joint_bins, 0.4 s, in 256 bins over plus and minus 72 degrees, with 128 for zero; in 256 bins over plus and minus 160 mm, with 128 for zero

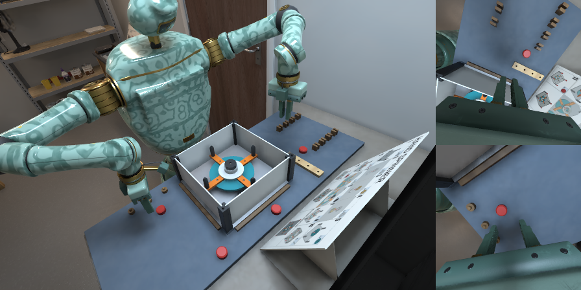R joints 113 68 -109 129 -122 98 -43, 394 -290 901, 0 -1 -100, 96 -28 0, 46. L joints 128 47 -112 107 -104 100 -53, 489 230 1001, 1 0 -100, 98 21 0, 12. Torso joints 259. Base. Camera 893 -313 1452, -65 40 -65, 62 78 -13

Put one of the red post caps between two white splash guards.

118 123 126 129 121 119 139 107 140 159 118 141 118 139 115 28 128 128 128 128
